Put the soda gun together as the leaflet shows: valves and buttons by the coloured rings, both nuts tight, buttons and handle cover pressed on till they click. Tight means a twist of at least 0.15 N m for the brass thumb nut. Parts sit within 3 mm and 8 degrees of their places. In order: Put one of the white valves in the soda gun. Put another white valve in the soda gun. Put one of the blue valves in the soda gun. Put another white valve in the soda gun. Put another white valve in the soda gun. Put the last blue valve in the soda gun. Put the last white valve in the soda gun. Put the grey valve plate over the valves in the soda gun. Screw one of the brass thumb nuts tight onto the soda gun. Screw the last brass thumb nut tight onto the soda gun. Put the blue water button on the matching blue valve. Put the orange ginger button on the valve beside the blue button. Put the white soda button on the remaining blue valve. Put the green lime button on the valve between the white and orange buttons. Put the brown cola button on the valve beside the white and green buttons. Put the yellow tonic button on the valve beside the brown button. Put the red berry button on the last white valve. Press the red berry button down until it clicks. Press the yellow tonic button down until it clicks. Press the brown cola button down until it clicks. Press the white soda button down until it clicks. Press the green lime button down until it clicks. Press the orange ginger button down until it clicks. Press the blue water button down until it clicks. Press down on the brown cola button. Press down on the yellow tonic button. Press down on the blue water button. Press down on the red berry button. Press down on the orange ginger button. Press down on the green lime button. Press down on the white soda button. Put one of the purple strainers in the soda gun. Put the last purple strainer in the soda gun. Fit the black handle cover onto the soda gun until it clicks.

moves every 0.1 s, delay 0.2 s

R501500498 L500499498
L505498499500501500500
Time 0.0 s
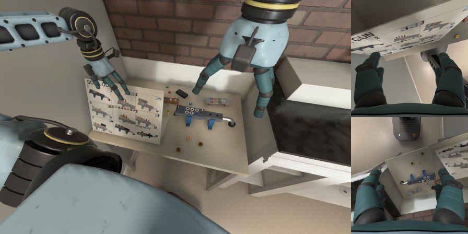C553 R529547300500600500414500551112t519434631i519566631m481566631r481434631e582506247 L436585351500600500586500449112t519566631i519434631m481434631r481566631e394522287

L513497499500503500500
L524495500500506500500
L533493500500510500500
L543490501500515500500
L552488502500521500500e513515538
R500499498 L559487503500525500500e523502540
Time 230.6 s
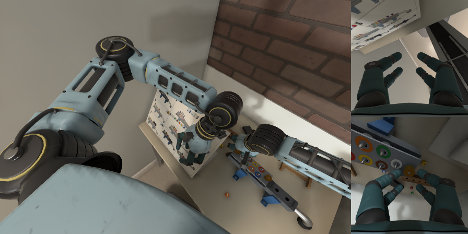C553 R572631307514594531410500543031t518477631i519523631m481522631r481477631e613567233 L508605290467594493523500403030t518523631i519477631m481477631r481523631e462545333

R494498499500448500500
R494501499501448500500e506492488
R494504499501453500500e503494494
R495506499501461500500
R496508499501474500500
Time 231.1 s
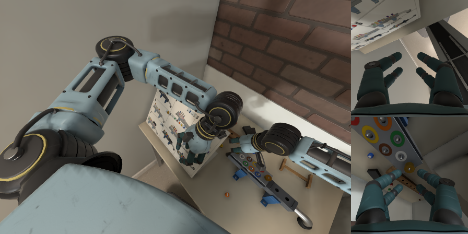C553 R569629307495594533401500486030t518477631i519523631m481523631r481477631e616564228 L508605290467594493523501403030t518523631i519477631m481477631r481523631e461545333

R498508499
R499507499
hold
hold
R499500499
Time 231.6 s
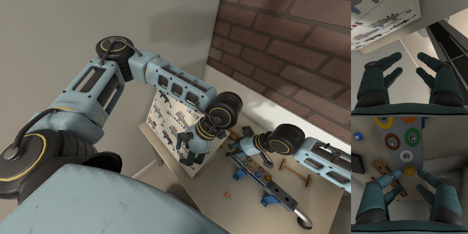C553 R568632307484594531412500453030t518477631i519523631m481523631r481477631e616564226 L508605290467594493523500403030t518523631i519477631m481477631r481523631e461545333

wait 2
Rt500504500i500496500m500496500r500504500
hold
Rt500504500i500496500
Rt500504500i500496500m500496500r500504500
Rt500504500i500496500m500496500r500504500
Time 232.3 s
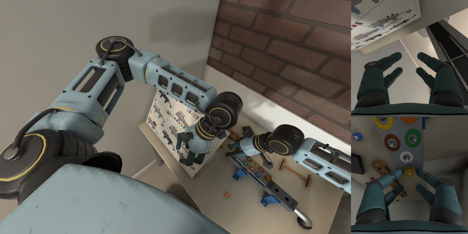C553 R568632307484594531412500453027t518479631i519522631m481521631r481478631e616564226 L508605290467594493523501403030t518523631i519477631m481477631r481523631e462545333

Rt500504500i500501500
Rt500499500m500496500r500504500
Rm500496500r500504500
hold
Rm500496500r500504500
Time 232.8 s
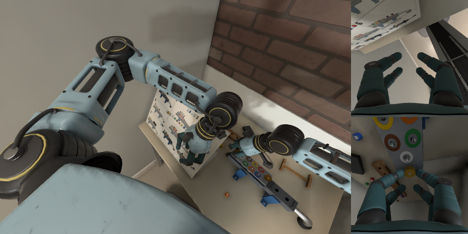C553 R568632307484594531412500453021t518483631i519520631m481515631r481484631e616564226 L508605290467594493523501403030t518523631i519477631m481477631r481523631e462545333

Rm500496500r500504500
hold
Rm500496500r500504500
Rm500496500r500504500
hold
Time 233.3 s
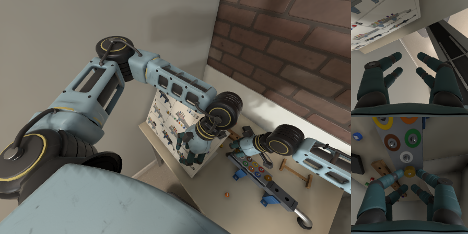C553 R568632307484594531412500453023t518482631i519520631m481510631r481490631e616564226 L508605290467594493523501403030t518523631i519477631m481477631r481523631e462545333

Rm500496500r500504500
Rt500503499i500495499m500496498r500504498
Rt500510497i500485495m500487493r500514493
Rt500504500i500496500m500497500r500503500
Rt500502500i500495499m500494498r500506498
Rt500508497i500485495m500485493r500515493
Rt500514493i500476488m500476485r500524485
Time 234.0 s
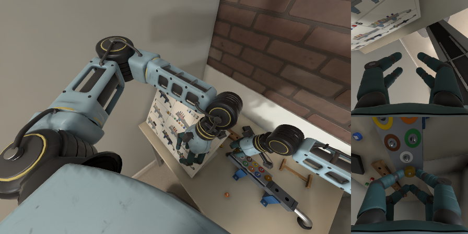C553 R568632307484594531412500453018t518484630i519518630m481506630r481494630e616564226 L508605290467594493523501403030t518523631i519477631m481477631r481523631e462545333

R500499499500504500500t500515493i500476488
R501499499500512500500t500515493i500475488m500476485r500525485
R501499499500519500500t500515494i500476489
R502499500500522500500
R501499499500519500500
R501498499500513500500
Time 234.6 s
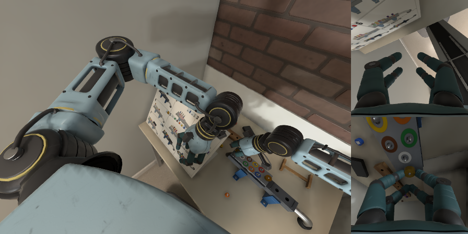C553 R568633307487594532407500464016t518485630i519517630m481505630r481495631e617564226 L508605290467594493523500403030t518523631i519477631m481477631r481523631e462545333

hold
hold
hold
hold
R501499497499510500500
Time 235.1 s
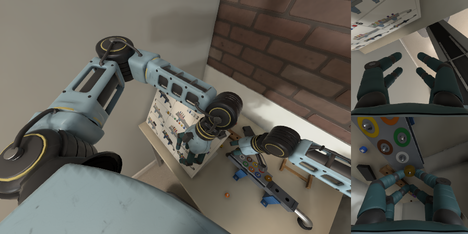C553 R569632307492594534403500477015t518485630i519516630m481505630r481495631e616565226 L508605290467594493523500403030t518523631i519477631m481477631r481523631e462545333

R502499497499521500500
R502499497499528500500
R502499497500529500500
R501499497500522499500
hold
R500499497
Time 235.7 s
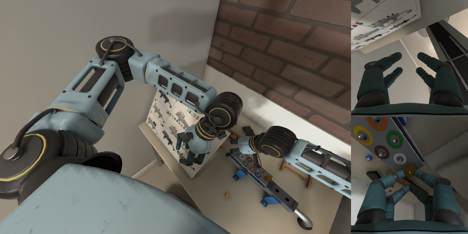C553 R570632307500594534400499500015t517484630i519516630m481505630r481495631e615566228 L508605290467594493523500403030t518523631i519477631m481477631r481523631e462545333

hold
Ri499477489r500524485
Ri499477489
Rt501512495i499483493m500481490r500519490 L499500497
Rt500504499i500494498m500493497r500507497 L494500490
Rt500499500i500501500m500501500r500499500 L489499482
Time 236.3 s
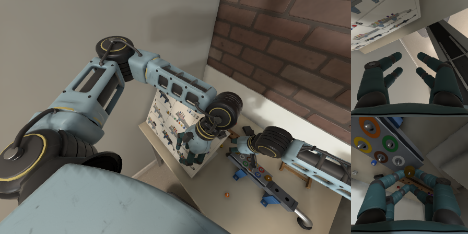C553 R570632307504594534401500511015t517484630i519516630m481505630r481495631e615567229 L508605290467594493523500403030t518523631i519477631m481477631r481523631e462545333

R499498498t500497500i500503500m500503500r500497500 L485499475
Rt500495500i500505500m500505500r500495500 L485499474
Rt501493500i500507500m500513500r500487500 L489500481
R499498500t501496500i500504500 L493500489
R499491500t501500500i500499500
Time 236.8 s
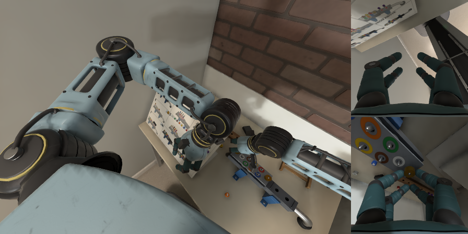C553 R570632307504594534401500511021t517482631i519519630m481508631r481492631e615567229 L505605285467594493523501403030t518523631i519477631m481477631r481523631e462545333

R500483500m500505500e502489501
R504473500501499500500r500498500
R511468501501497500500i500499501
R526477505502494500500
R541493509503492500500
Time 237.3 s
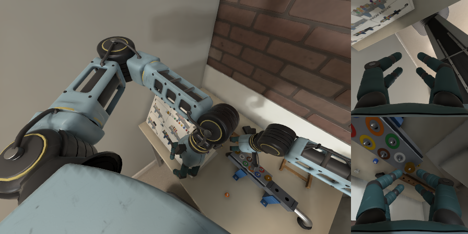C553 R570629307504594534401500512027t518479631i519521630m481520631r481480631e615564229 L503605282467594493523501403030t518523631i519477631m481477631r481523631e462545333

R552516511504489500500
R556533512504487500500
R554542511504487500500
R549544509504488500500
R542541507504491500500
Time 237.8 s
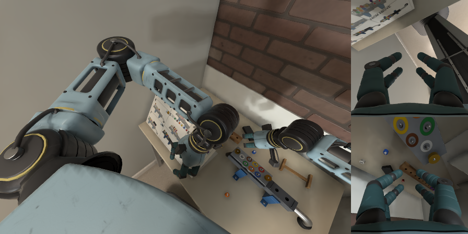C553 R585627311500593538400500500026t518479631i519521631m481521631r481479631e618563222 L503605282467594493523500403030t518523631i519477631m481477631r481523631e462545333

R535536506504493499500
R527529504503495499500
R520522504
R512514502
hold
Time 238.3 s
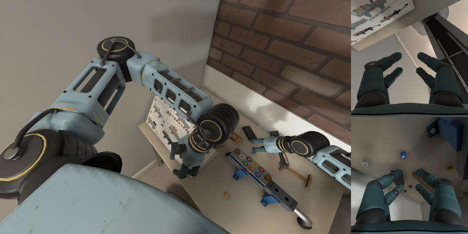C553 R600641314494591541401499488026t518479631i519521631m481521631r481479631e617568220 L503605282467594493523501403030t518523631i519477631m481477631r481523631e462545333

hold
hold
hold
R498507500
R497515501
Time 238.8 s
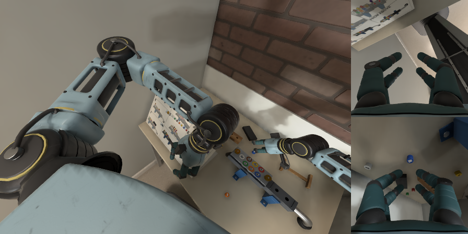C553 R605646315494591542401500486026t518479631i519521631m481521631r481479631e617569220 L503605282467594493523501403030t518523631i519477631m481477631r481523631e462545333

R497521502500499500500
R497522501
R498520500
R498517500
R499514499e497504506
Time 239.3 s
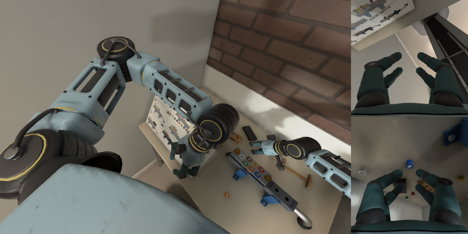C553 R604652315493591542401500485026t518479631i519521631m481521631r481479631e616572222 L503605282467594493523501403030t518523631i519477631m481477631r481523631e462545333

R499511499 Le501497499
hold
hold
hold
hold
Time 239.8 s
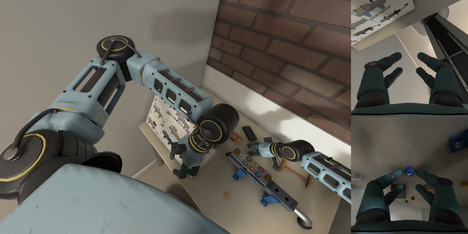C553 R604657315493591542401500485026t518479631i519521631m481521631r481479631e615573224 L503605282466594493523501403030t518523631i519477631m481477631r481523631e462545333

Rt500504501i500495500m500495500r500505500
hold
Rt500504500i500495500m500495500r500505500
Rt500506500i500494500m500495500r500505500
Ri500495500m500495500r500505500
Rt500505500i500495500m500495500r500505500
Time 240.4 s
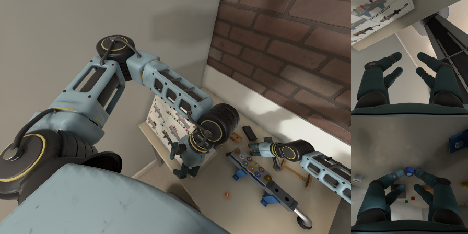C553 R604657315494591542401500485019t518482631i519517631m481517631r481484631e615573224 L503605282466594493523501403030t518523631i519477631m481477631r481523631e462545333

Rt500500499i500499500m500495500r500505500
Rm500495500r500505500
Rm500495500r500505500
Rm500495500r500505500
Rt500503499i500494498m500497498r500503498
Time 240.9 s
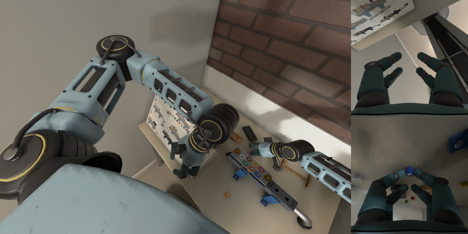C553 R604657315493591542401500485014t518485631i519515632m481510631r481490631e615573224 L503605282466594493523501403030t518523631i519477631m481477631r481523631e463545333

Rt500506498i500489496m500493496r500507496
Rt500507498i500488496m500492495r500508495
hold
hold
R499493499
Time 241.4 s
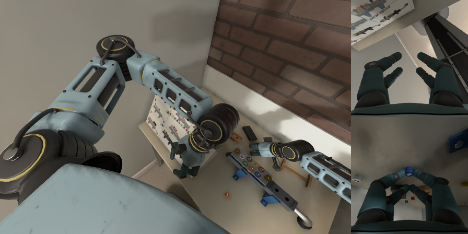C553 R604657315493591542401500485012t518485630i519514631m481506630r481494630e615573224 L503605282466594493523501403030t518523631i519477631m481477631r481523631e462545333

R499485498500498500500
R496474496500494500500t500505499i500491497m500494498r500506498
R493465491500488500500t500503499i500494498m500497499r500503499
R487458484500481500500i500495498m500498499r500502499
R483454477500474500500m500497499r500503499
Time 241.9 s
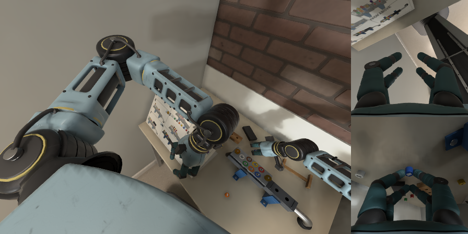C553 R604654315493591542401500484012t518485631i519513631m481506630r481494630e615572222 L503605282466594493523500403030t518523631i519477631m481477631r481523631e462545333

R479452471500468500500t500504498i500494497m500496498r500504498
R476452467500463500500t500505498i500492497m500495497r500505497
R474453464500460500500i500491497m500494497r500506497
R473456461500459500500t500506498i500490497m500493497r500507497
R471462458500460500500i500490496e504484477
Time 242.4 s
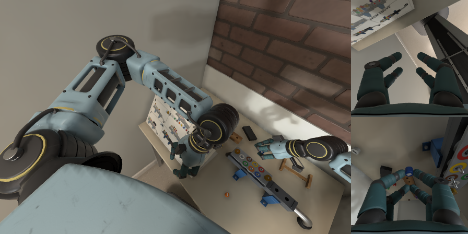C553 R597635305478591536415500448012t518485630i519514631m481506630r481494630e619565213 L503605282466594493523500403030t518523631i519477631m481477631r481523631e462545333

R470470455500463500500
R471482455499468501500m500493497r500507497
R473493458499474501500
R477502465499481501500
R482507473499486501500
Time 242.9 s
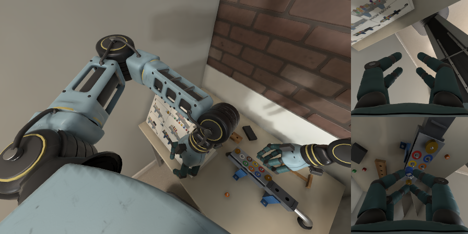C553 R586622289464591522449501414012t518485630i519513631m481506630r481494630e621559204 L503604282467594493523500403030t518523631i519477631m481477631r481523631e462544333

R488506483
Rt500504499i500493498m500496498r500504498
Rt500503499i500496498m500498499r500502499
hold
hold
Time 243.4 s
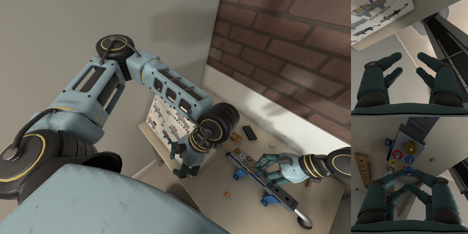C553 R580624281461591516463500407012t518485631i519513631m481506630r481494630e620559199 L503604282466594493523501403030t518523631i519477631m481477631r481523631e462544333

R499505499499500501500m500497499
R500510500498500501500
R500514500498500501500
R500515500
R499513499
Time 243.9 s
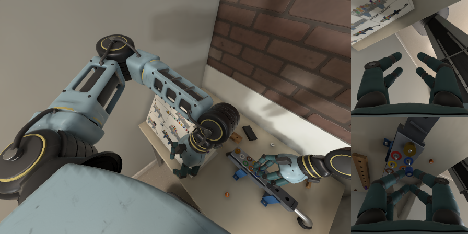C553 R580626281460590515463498407013t518485631i519514631m481507630r481494630e620560200 L503604282467594493523501403030t518523631i519477631m481477631r481523631e462544333

R498510499
R498506499
hold
hold
hold
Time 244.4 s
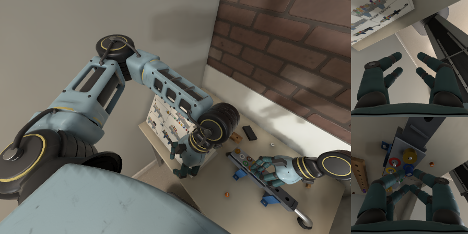C553 R580630280459590514463498407013t518485630i519514631m481507630r481494630e620561201 L503604282467594493523501403030t518523631i519477631m481477631r481523631e462544333

Rt500501500i500497500m500498500r500502500
Rt500499500i500499500m500499500r500499500
Rt500498500i500502500m500502500r500498500
Rt500496500i500504500m500505500r500496500
Rt500493500i500507500m500512500r500489500
R499499500t500495500m500511500r500489500
Rt500498500i500503500m500509500r500491500
hold
Rr500497501
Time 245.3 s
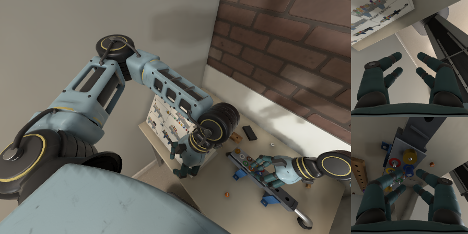C553 R580631280459590514463498407026t518478631i519521631m481517631r481483630e620561201 L503604282466594493523501403030t518523631i519477631m481477631r481523631e462544333

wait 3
R499494499
R499487499
R493483496500499500500
R483485490500496500500
R471496483501493500500
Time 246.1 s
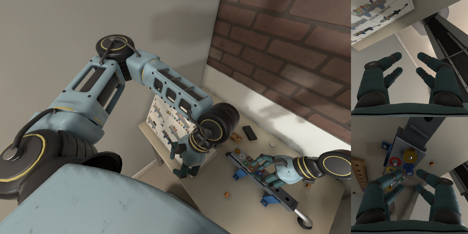C553 R581629281460590514463498407026t518479631i519521631m481520631r481479631e620561200 L503604282466594493523501403030t518523631i519477631m481477631r481523631e462544333

R461513476501490500500
R455529472501487499500e499508504
R452538470501485499500
R455539472501486499500
R459536474501488500500
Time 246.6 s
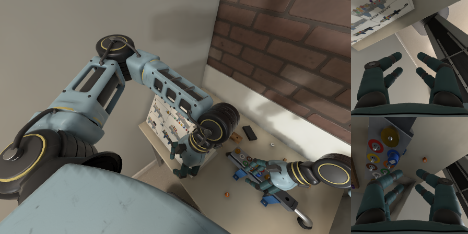C553 R571630274459590511471499404026t518479631i519521631m481520631r481479631e620561199 L503604282466594493523501403030t518523631i519477631m481477631r481523631e462544333

R466530478501491500500
R473523483501494500500
R481516488501496500500
hold
hold
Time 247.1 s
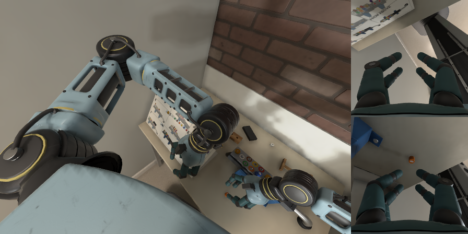C553 R556644265458591506486500401026t518479631i519521631m481520631r481479631e619567203 L503605282466594493523501403030t518523631i519477631m481477631r481523631e462545333

hold
hold
R498510501
R498520502
R497527502
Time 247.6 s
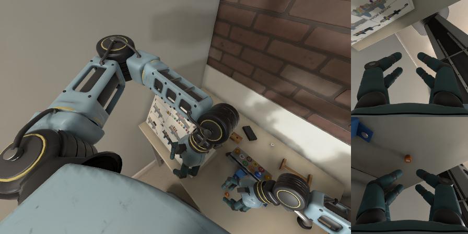C553 R553646264458591505488501401026t518479631i519521631m481520631r481479631e619569203 L503605282466594493523501403030t518523631i519477631m481477631r481523631e462545333

R498527502
R499522500
R499517500
R499510499
hold
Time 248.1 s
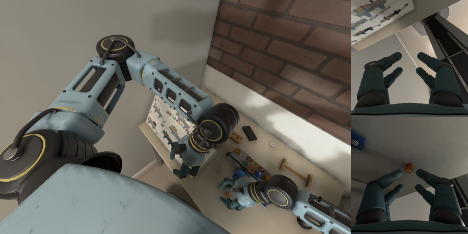C553 R553655264458590505488500401026t518479631i519521631m481520631r481479631e618573206 L503605282467594493523501403030t518523631i519477631m481477631r481523631e462545333

hold
hold
hold
Rt500504501i500496501m500496501r500506500
R499501500500500500500
Rt500504500i500496500m500496500r500506499
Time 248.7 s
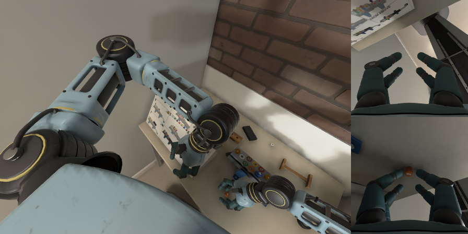C553 R553657264458591505488500401025t518479631i519521631m481520631r481479631e618574207 L503605282467594493523501403030t518523631i519477631m481477631r481523631e462545333

Rt500506500i500494500m500495500r500506500
Rt500506500m500494500r500506500
Rt500505500i500494500
Rt500506500i500494500m500495500r500505500
Rt500501500i500499500m500495500r500505500
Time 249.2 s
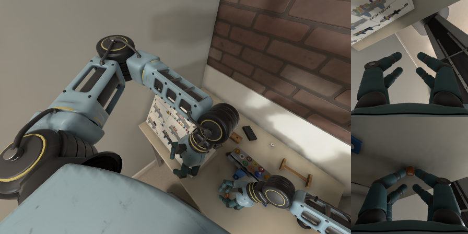C553 R553657264458591505488500401015t518487631i519518632m481513631r481488631e618574207 L503605282467594493523501403030t518523631i519477631m481477631r481523631e462545333

Ri500499499m500495500r500505500
Rm500495500r500505500
Rt500504499i500494499m500497499r500503499
Rt500507498i500489497m500493496r500507496
Rt500508497i500487496m500491495r500509495
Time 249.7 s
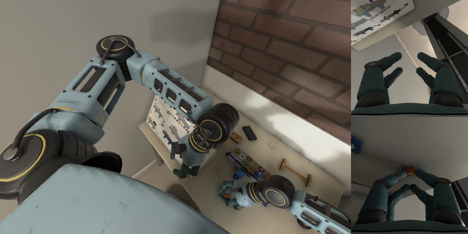C553 R553657265458591505488500401014t518488631i519518631m481508632r481494632e618574207 L503605282467594493523501403030t518523631i519477631m481477631r481523631e462545333

hold
Ri500487496
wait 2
R500494500
R501485501
R504472504501502500500
R508461509500505500500t500505498i500490497m500495497r500505497
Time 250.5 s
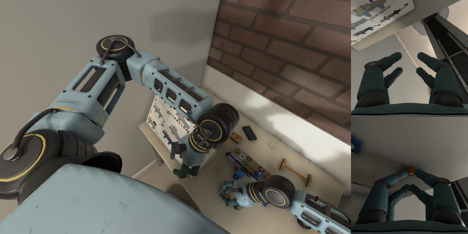C553 R553656264458591505488500401012t518490631i519517631m481507630r481495631e618574207 L503605282467594493523501403030t518523631i519477631m481477631r481523631e462545333

R517451516500509500500t500504499i500492498m500497499r500503499
R525445525500511500500e506475493
R533444532500513500500t500505498i500490497m500495498r500505498e505476495
R538447536500514500500t500506497i500489496m500494497r500506497e504478499
R539456537500513501500t500507497m500493496r500507496e503482503
